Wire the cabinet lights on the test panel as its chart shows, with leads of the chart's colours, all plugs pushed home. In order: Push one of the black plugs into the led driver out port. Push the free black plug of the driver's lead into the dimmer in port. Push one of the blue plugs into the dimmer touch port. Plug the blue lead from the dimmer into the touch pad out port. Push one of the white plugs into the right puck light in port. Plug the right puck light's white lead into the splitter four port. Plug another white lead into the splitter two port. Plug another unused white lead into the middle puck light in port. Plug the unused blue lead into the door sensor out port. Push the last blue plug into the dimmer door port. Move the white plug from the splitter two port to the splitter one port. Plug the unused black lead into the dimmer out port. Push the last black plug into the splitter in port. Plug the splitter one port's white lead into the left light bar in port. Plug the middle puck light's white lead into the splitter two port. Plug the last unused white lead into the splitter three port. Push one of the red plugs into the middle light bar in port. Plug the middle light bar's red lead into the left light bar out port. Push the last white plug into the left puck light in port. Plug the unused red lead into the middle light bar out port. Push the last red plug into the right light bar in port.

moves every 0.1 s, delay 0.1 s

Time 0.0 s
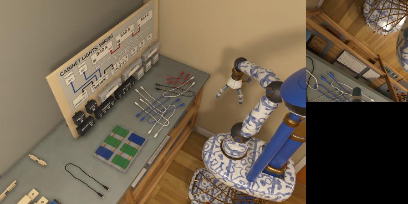C549 R623781514500600500462500408142t500418647i571541647m429541647e638694438

hold
B501502499
B505509497
B510518495
B516526492
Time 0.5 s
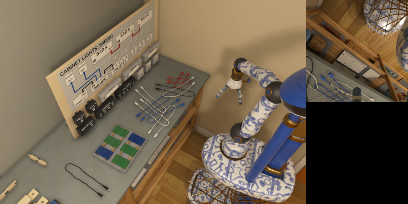C549 R620781512500600500461500408142t500418647i571541647m429541647e635694435

B520534490
B524541487
B528547485
B532553484
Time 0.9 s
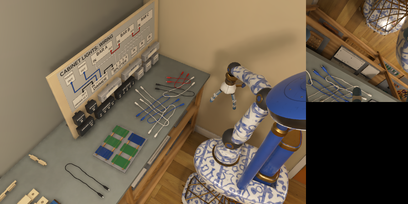C549 R609781503500600500458500409142t500418647i571541647m429541647e624694427

B534557483
B535559482
B536560482
B536560482
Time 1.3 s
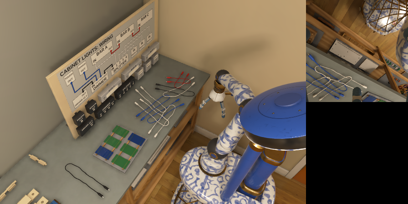C549 R587781485500600500453500412142t500418647i571541647m429541647e595694408

B535559482
B533556482
B530551484
B527545486
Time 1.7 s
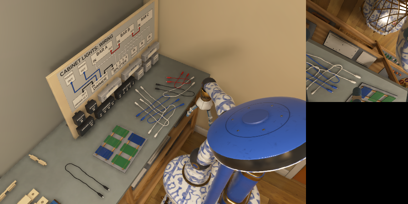C549 R568781471500600500449500414142t500418647i571541647m429541647e572694394

B523539488
B519532490
B514523493
B508514496
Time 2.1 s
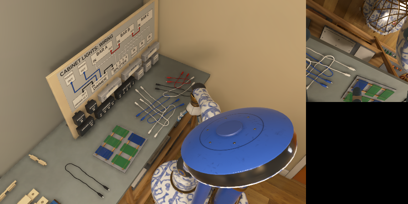C549 R556780464500600500446501416142t500418647i571541647m429541647e558694386

hold
hold
hold
hold
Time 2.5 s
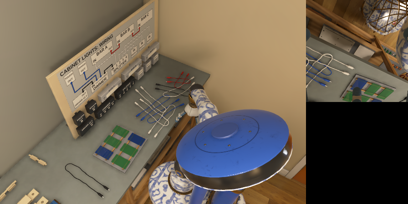C549 R555781463500600500446500416142t500418647i571541647m429541647e556694385

hold
hold
R500501500
R500505500e500506500
R500513500e500514500
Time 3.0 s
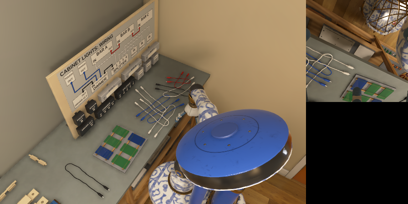C549 R555781463500600500446500416142t500418647i571541647m429541647e556694385

R500521500e500520500
R500525500e499521501
R500525500e499521501
R500522500e500521501
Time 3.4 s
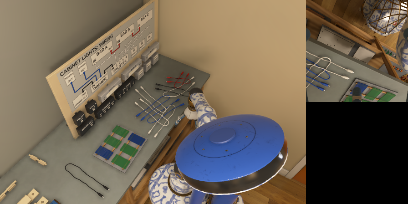C549 R555790463500600500446500416142t500418647i571541647m429541647e556703386

R500518500e501521499
R500512500e502519498
hold
hold
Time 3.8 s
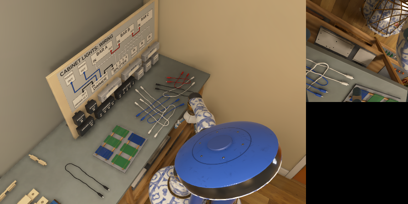C549 R555797463500600500446500416142t500418647i571541647m429541647e557710385

hold
hold
hold
Rt500500499i497498500m503498500
Rt500514504i484491505m516491505
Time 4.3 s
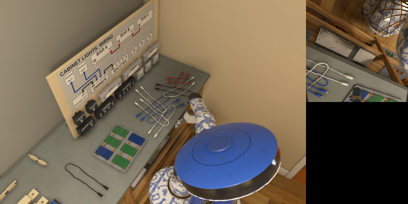C549 R555797463500600500446500416142t500418647i570540647m430540647e556710385

Rt500528507i481489505m519489505
Rt500528506i481489504m519489504
Rt500531503i481489503m519489503
Rt500534497i485491501m515491501
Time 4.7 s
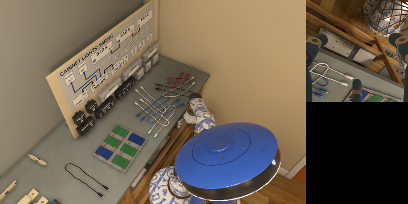C549 R555797463500600500446500416094t500449653i549528652m451528652e556710385

Rt500534493i487493499m513493499
Rt500534488
Rt500531484i494497498m506497498
Rt500529481i494496498m506496498
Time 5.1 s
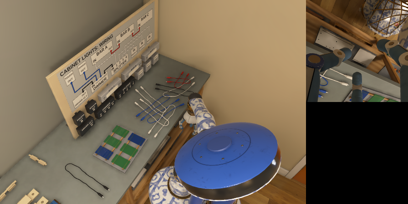C549 R555797463500600500446500416046t500492642i536521651m464521651e556710385

Rt500525478i494496497m506496497
Rt500520480i495497497m505497497
Rt500516483i494496497m506496497
Rt500513481i487493498m513493498
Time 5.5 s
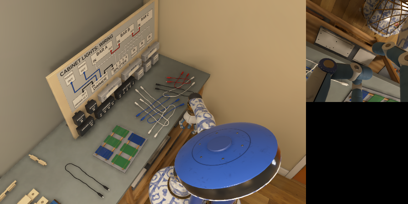C549 R555797463500600500446500416043t500520618i529517648m471517648e556710385

hold
Rt500504492i490494500m510494500
Rt500500495i495497500m505497500
Rt500499496
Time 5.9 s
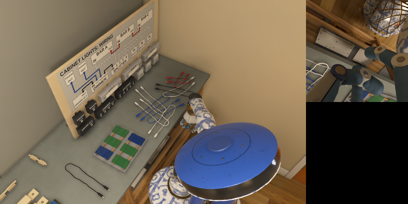C549 R555797463500600500446500416031t500528604i518511647m482511647e556710385

Rt500499496
Rt500500497
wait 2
R499499501
R496498502500502500500t500500501
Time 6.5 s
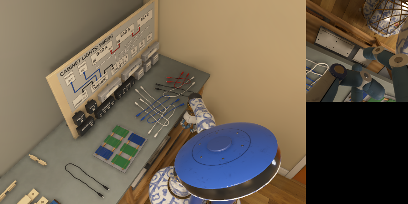C549 R555797463500600500446500416028t500528599i517510647m483510647e556710385

R491495505500505499500
R484492508499507498500t500500502
R476489511499510497500t500501502
R467486513499514496500t500501502
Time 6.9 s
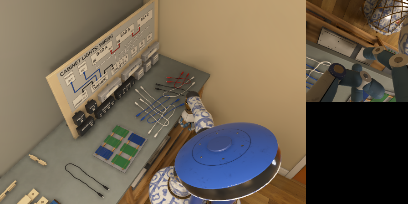C549 R550794466502600499439501421028t500528601i517510647m483510647e552709389

R458484513500517496500
R449484512500518496500
R440484509499520496500
R430486504499522496500
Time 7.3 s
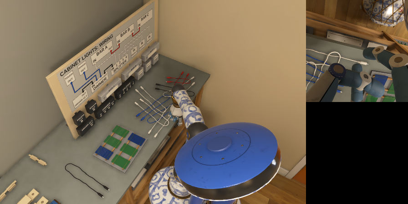C549 R531787471508600498422505438029t500529602i517510647m483510647e542708396

R422489497500523495500
R416492488500523495500
R411496479499524494500
R410499468499524494500
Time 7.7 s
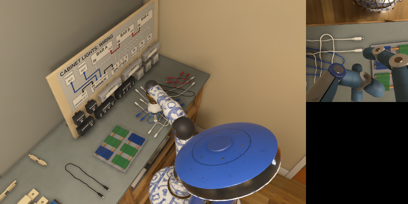C549 R497783469515599493406512468029t500529602i517510647m483510647e525710403

R412503457498524493500
R417506446498524493500e456516505
R424509438498523491500e458517503
R433510433498522490500e460518500
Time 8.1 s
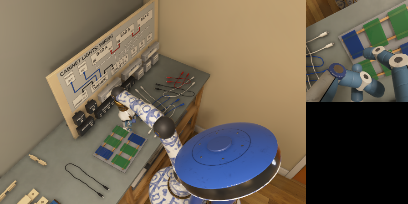C549 R461784450523596485403524502029t500529602i517510647m483510647e506717406

R442510430498520489500e461520496
R453510430498518489500e465521494
R462509432499517489500e469520493
R471507437499515488500e473519492
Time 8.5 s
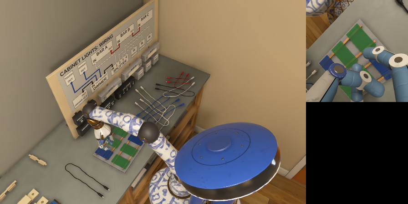C549 R438788420534591476412540527029t500529602i517510647m483510647e490726403

R478506443499513489500e476518492
R484505451500511490500e480516492
R490503460500509491500e484513493
R494502469500507493500e488510495
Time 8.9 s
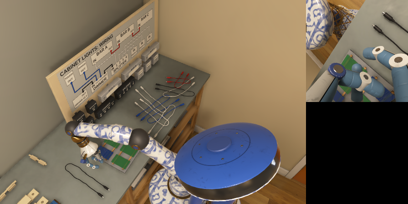C549 R429791397543585470426553542029t500529602i517510647m483510647e481733400

R496502478500505495500e492508496
R498501488500502497500e495505498
hold
hold
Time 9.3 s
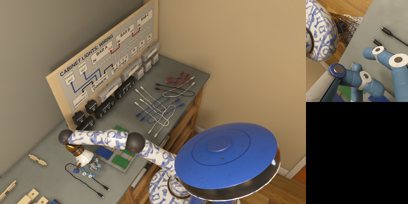C549 R428791389547582468433557547029t500529602i517510647m483510647e478735399

hold
R498514501
R496529502
R494541504500501500500
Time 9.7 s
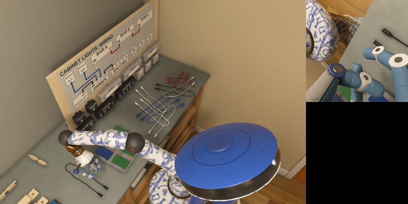C549 R427793389547582468432557546029t500529602i517510647m483510647e478735399

R494546504
R494546504
R495542504
R496535503
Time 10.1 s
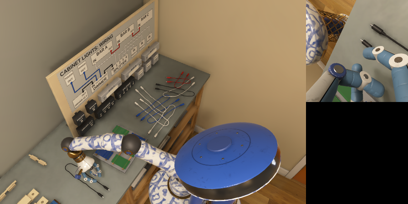C549 R425814391548581467433558547029t500529602i517510647m483510647e472743400

R497527502
R498515501
hold
hold
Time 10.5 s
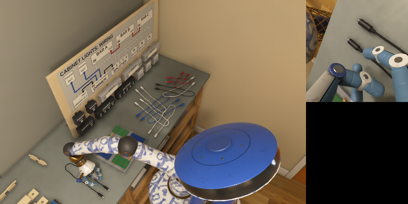C549 R423824392547582467433558547029t500529602i517510647m483510647e470746401

hold
R500500500
hold
R504504499500499500500
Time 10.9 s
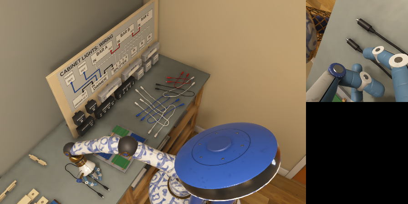C549 R423824392547582467433557547029t500529602i517510647m483510647e470746401

R512512498500498500500
R515517497
R513517497
R509515498
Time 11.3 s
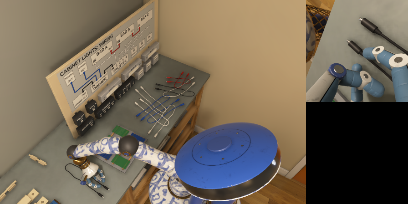C549 R429830391548582468432558546029t500529602i517510647m483510647e471744400

R506513499
R504511500
R502510500
R502510499i501504501m498504501
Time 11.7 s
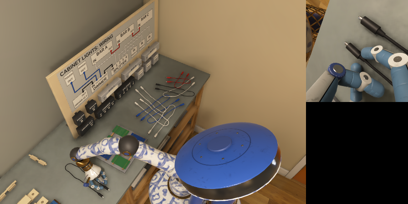C549 R430834391547582468432557546025t500529602i516505645m485505645e471744401

R502508499i502510503m496509503
Ri503517505m495515505
Ri504519505m496519505
Ri505520505m495520505
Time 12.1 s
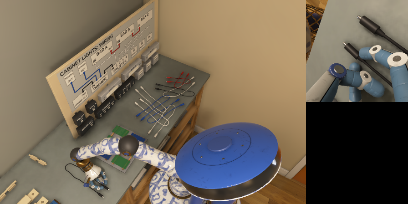C549 R430834390547582468432557545024t500529602i515505644m485505644e471744401

R501506500t500499499i507521505m494521505
R501503500
R500502500
R499503501
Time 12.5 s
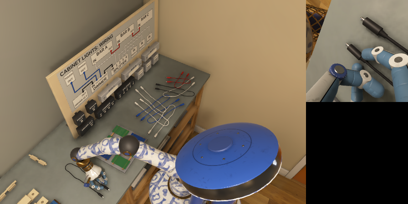C549 R431833390548582468432557545026t500528601i515509645m486510645e472744400

hold
hold
R499505501
hold
Rt500501501i488491495m512490495
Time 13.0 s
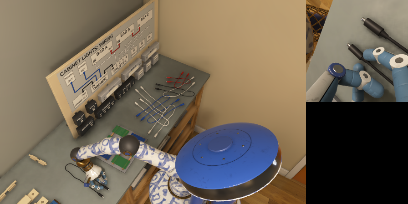C549 R431833390548582468432558545027t500528601i515511646m486511646e472743400

Ri487490494m513489493
hold
hold
Rm508498497
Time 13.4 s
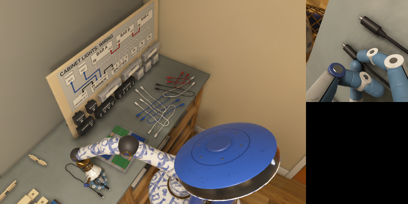C549 R431834390548582468432557546016t500529602i509503643m491502643e471744401

Ri492498497m508498497
Ri491497497m508497497
Rt500499498i491496496
Rm509496496
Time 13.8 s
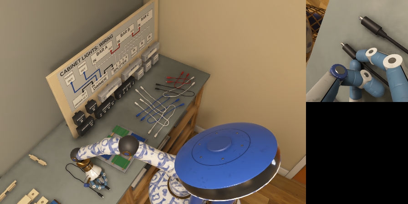C549 R431834390548582468432557546015t500529602i509501644m491501643e472744400

hold
hold
Rt500500501i489499495m511498494
Ri482497489m517497489
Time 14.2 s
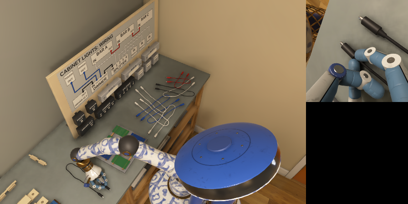C549 R431834390548582468432557546014t500528600i509500644m492499643e472744400

Rt500501502
Rm516498490
hold
Rt500500498
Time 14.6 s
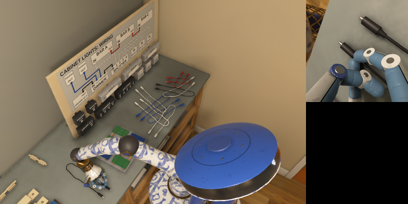C549 R431834390548582468432557546013t500529603i507499643m493499643e472744400

Rt500499498i484498491
hold
hold
hold
R500485502
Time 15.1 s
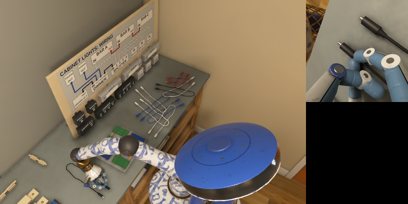C549 R431834390548582468432557546012t500528600i507499643m493499643e472744400

R501470506
R503462513502502500500
R504463519505506500500
R504471521509512499500
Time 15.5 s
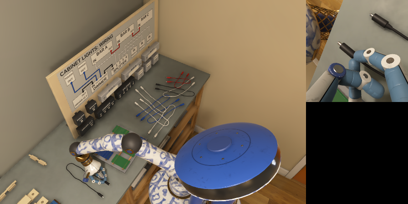C549 R431820395546583469434555550012t500528601i507499643m493499643e477737401

R504480522513518499500
R504486521516523500500
R503488521518526501500
R503491521518528501500
